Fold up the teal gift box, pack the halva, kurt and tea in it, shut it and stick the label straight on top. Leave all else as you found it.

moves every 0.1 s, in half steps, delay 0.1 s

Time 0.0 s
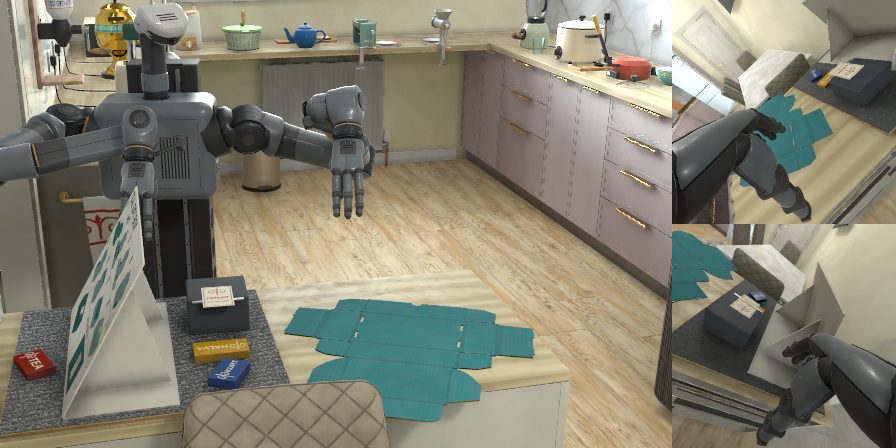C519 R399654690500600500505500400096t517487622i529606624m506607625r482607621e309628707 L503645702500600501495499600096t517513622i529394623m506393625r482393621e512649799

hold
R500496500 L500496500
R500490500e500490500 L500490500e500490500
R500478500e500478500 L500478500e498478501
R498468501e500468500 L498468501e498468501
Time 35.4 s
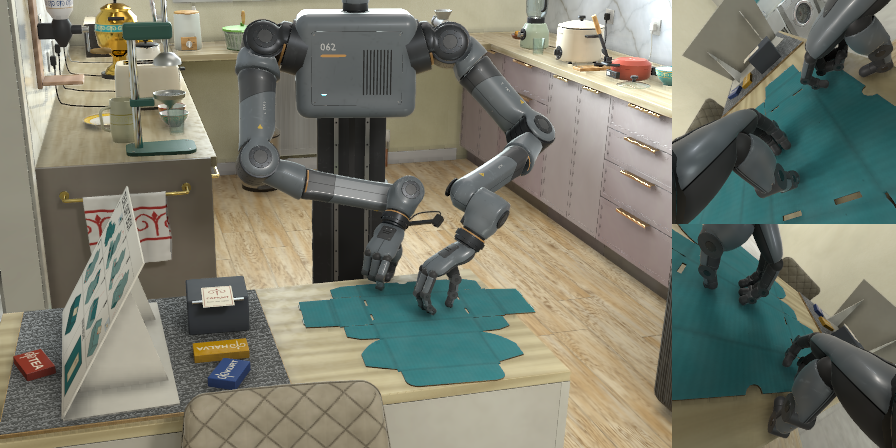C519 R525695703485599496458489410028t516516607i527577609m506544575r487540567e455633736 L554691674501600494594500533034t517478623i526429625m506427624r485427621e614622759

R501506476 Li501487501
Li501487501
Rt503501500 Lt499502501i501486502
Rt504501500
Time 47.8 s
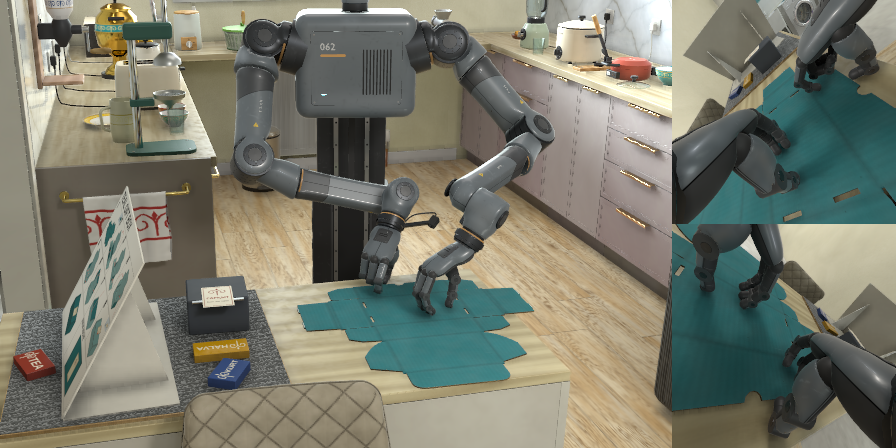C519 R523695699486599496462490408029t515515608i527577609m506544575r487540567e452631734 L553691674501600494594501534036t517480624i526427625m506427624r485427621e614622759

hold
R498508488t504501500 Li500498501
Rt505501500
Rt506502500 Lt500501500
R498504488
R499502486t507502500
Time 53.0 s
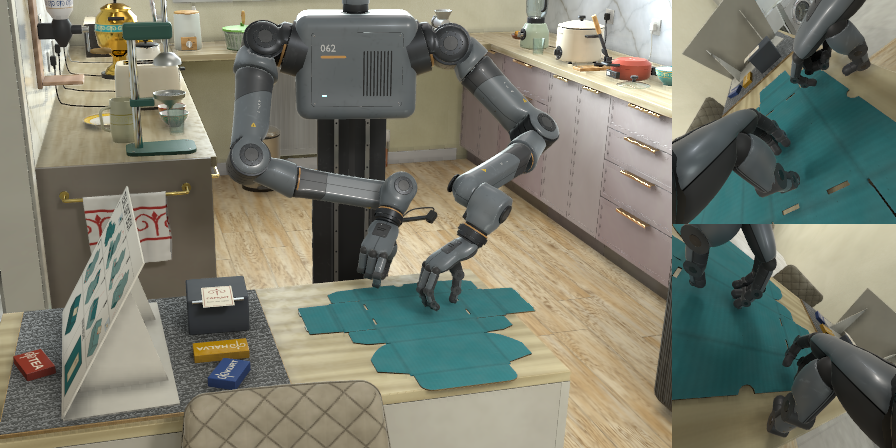C519 R522692700484599495465489407028t518516607i527577609m506544575r487540567e450630732 L556687675503600495594498535038t517480624i526424626m506427624r485427621e616621760

L496516483500488500500
L499528493
L502532499
L500530500500500500500
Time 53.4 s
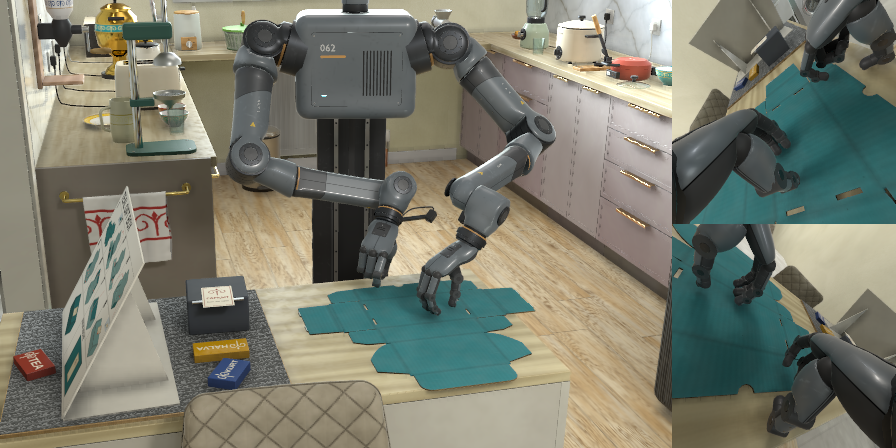C519 R522692700484599494465489407028t518516607i527577609m506544575r487540567e450630732 L555691671503600495591499541036t517480624i526428624m506427624r485427621e614623759

L504530502
L505530503
hold
Lt500499499i500496500
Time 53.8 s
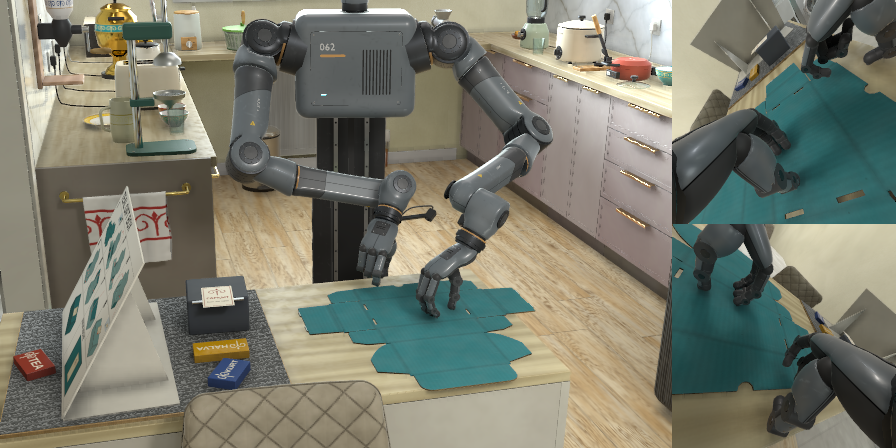C519 R521692700484599494465489407028t518516607i527577609m506544575r487540567e450630733 L554691671503600495591500541036t517481624i526429624m506427624r485427621e613623758

Li500496501
Li500495501
R502506493
R502516486 Lt500498500
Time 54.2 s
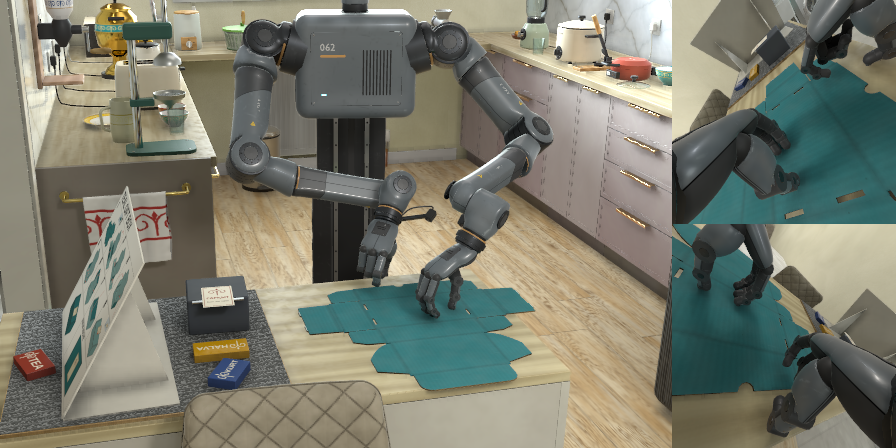C519 R522692700484599494465489407028t518516607i527577609m506544575r487540567e450630732 L554691671502600495591500541036t517481623i526429624m506427624r485427621e613623759

R503520485 Li500494502
R501522489
R502516493
R502508496 Lt500497501i501493502
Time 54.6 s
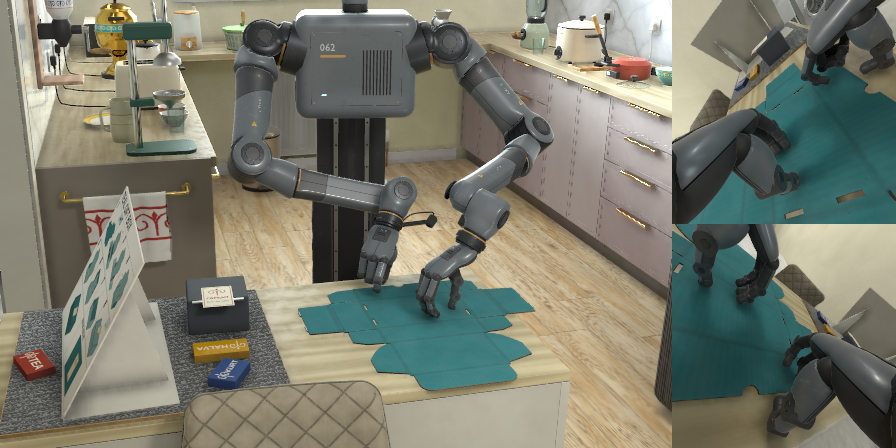C519 R522695699485599494465489407028t517516607i527577609m506544575r487540567e451631733 L555691671502600495591500541036t517480623i526429624m506427624r485427621e614623759

hold
Rt501499501
Li501493502
R501508492t501498501
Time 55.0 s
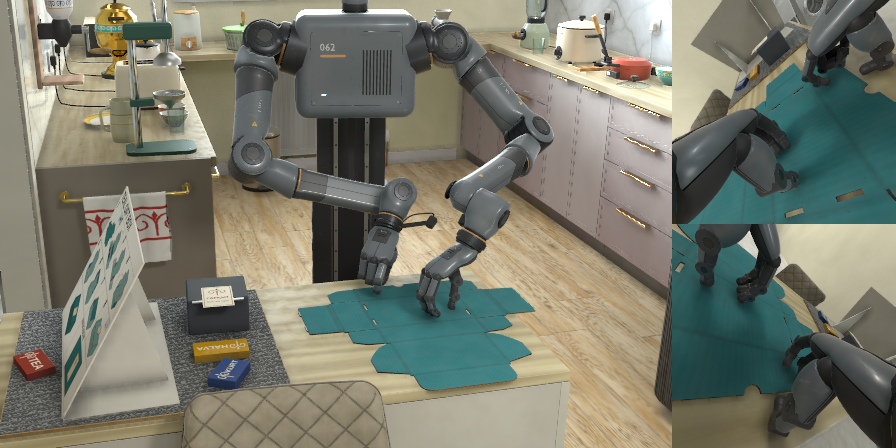C519 R522695699485599494465489407027t517517607i527577609m506544575r487540567e451631733 L555691671502600495591500541035t517479624i526428625m506427624r485427621e614623759

R502508486 Li501492501
R502508486 Lt501499499
R501508489
Li501492501
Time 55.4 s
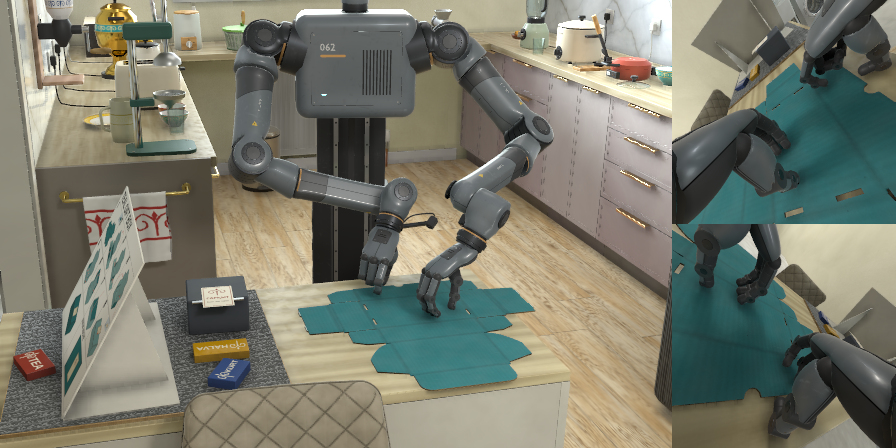C519 R522695698485599495465490407029t516515608i527577609m506544575r487540567e451631733 L555691671502600495591500541035t517479624i526428624m506427624r485427621e614623759

Rt502500501
Rt503500501 Li501491502
R501508492
R501508489
R501508489
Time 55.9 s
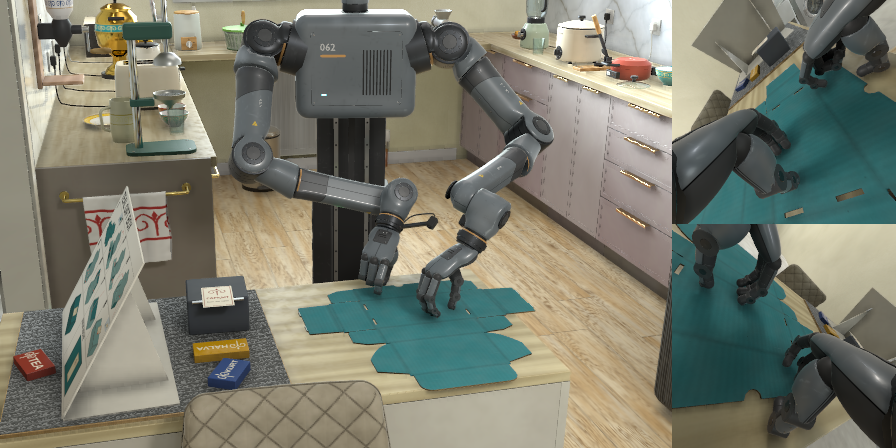C519 R522695697485599495465489407028t517516608i527577609m506544575r487540567e451630732 L555691671502600494591501541035t517479623i526428625m506427624r485427621e614623759

Li501490501
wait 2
R501508489 Lt500500501i501490502
R502508486 Li501490502
hold
R500508487500502500500t503500500
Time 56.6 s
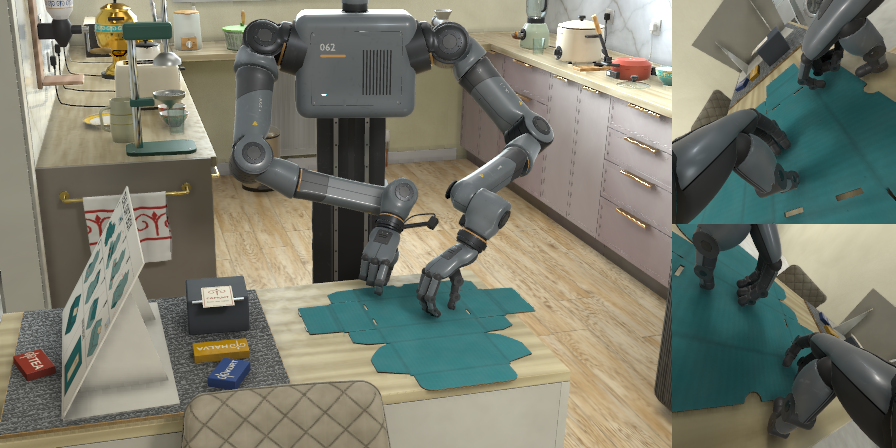C519 R523695697485599495465490407029t516515608i527577609m506544575r487540567e452630732 L555691671502600494591500541035t517478624i526428625m506427624r485427621e614623759

Lt500501500i501489501
Rt504501500
Lt500502500
hold
R502508486
Rt505502500
Lt500503500i501489502
hold
Li501488502
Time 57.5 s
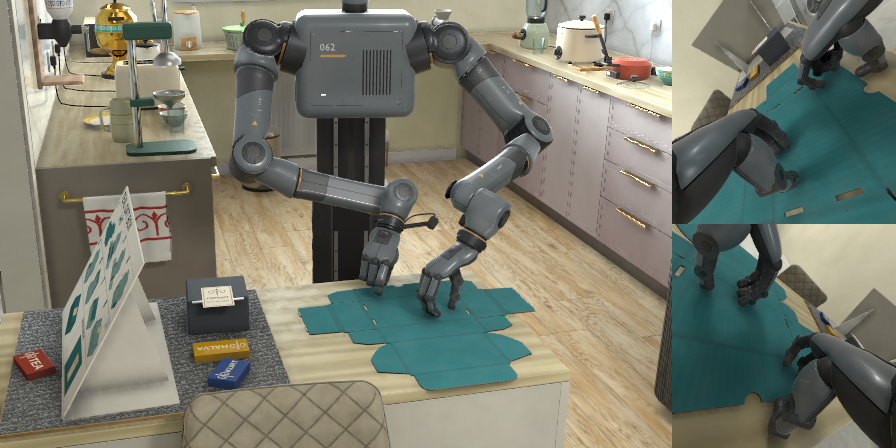C519 R523695697485599495465490407029t516515608i527577609m506544575r487540567e452630732 L555691671502600494591501541036t517480624i526428625m506427624r485427621e614623759

R502506486t506503500 Lt500501500
R502504486 Lt500499500
R500500487
Li501487501
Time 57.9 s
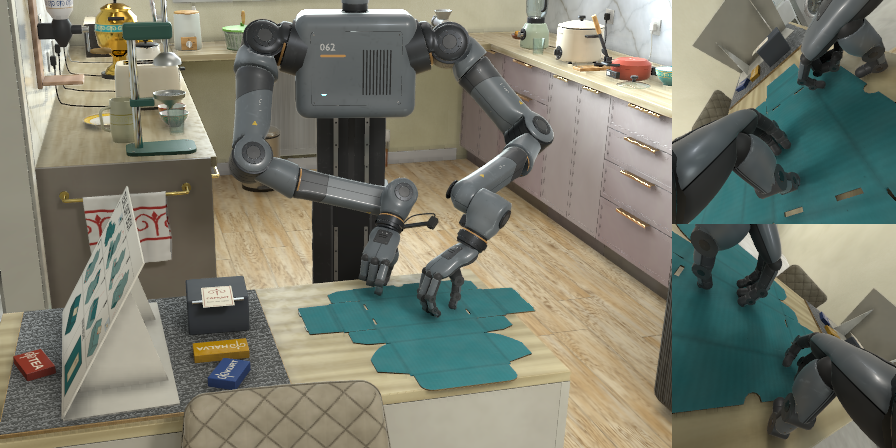C519 R522695697485599495465490407030t517514609i527577609m506544575r487540567e451630732 L555691671501600494591501541036t517480624i526428625m506427624r485427621e614623759

Rt505504499
hold
Rt505504498
R503502487t505505498
R503498487
R503494487 Li501487500
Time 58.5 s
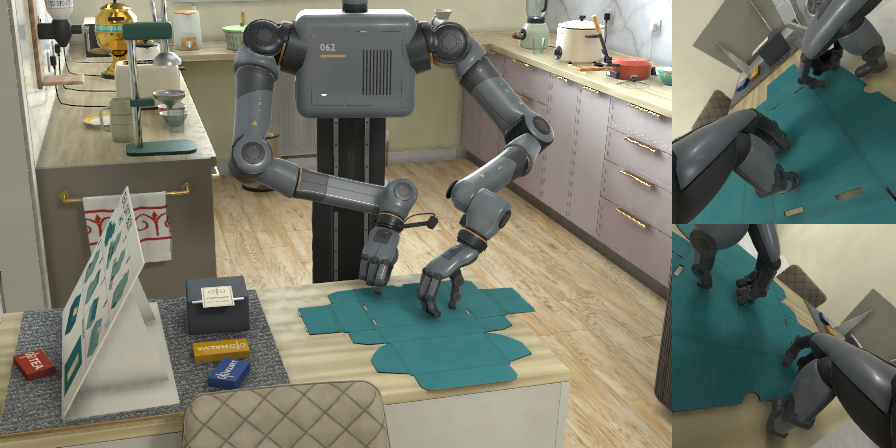C519 R522695697485599495465490407029t518515609i527577609m506544575r487540567e451630732 L555691671502600494591501541036t517480624i526427625m506427624r485427621e614623759

R504494486t504504498
Lt499499500
Rt504504497 Li501488501
hold
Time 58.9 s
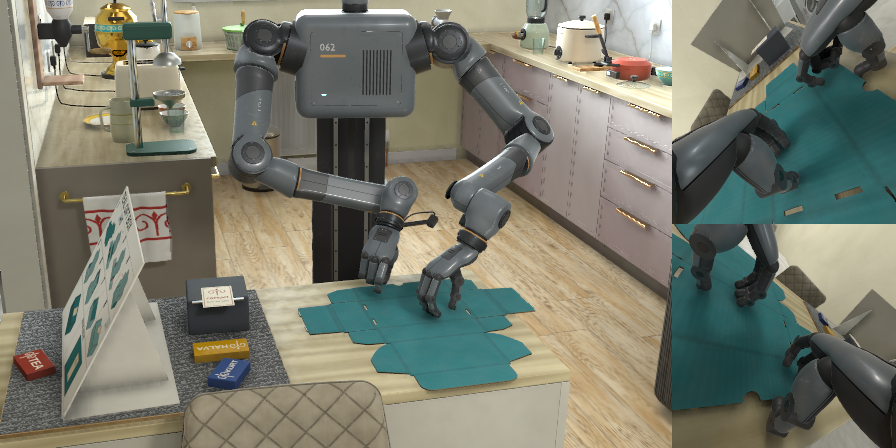C519 R522694697485599495465490407028t518515609i527577609m506544575r487540567e451630732 L555691672503600495591500541036t517479623i526426624m506427624r485427621e614623759

R503498485t503504497 Lt499500500
R503494485493502501500 Li501489502
R503492485490502503500
R504494486 Lt499501500
